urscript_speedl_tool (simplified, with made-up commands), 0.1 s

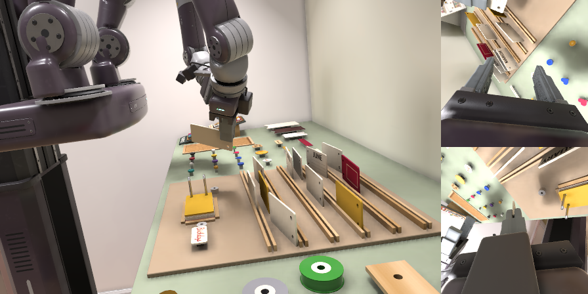R -4 151 738, -11 84 53, -38 46 -80, 2. L 6 126 912, 34 71 -62, -33 71 63, 70. Base. Camera 292, -3 23 97, 99 12 0

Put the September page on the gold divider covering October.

right: speedl(in_tool([-0.007, 0.006, -0.006, 0.34, 0.00, -0.68]), a=5)
right: rq_move(254)
left: speedl(in_tool([0.158, -0.089, 0.118, 0.05, 0.43, 0.45]), a=5)
left: rq_move(65)
set_base([0.000, 0.000, 0.00])
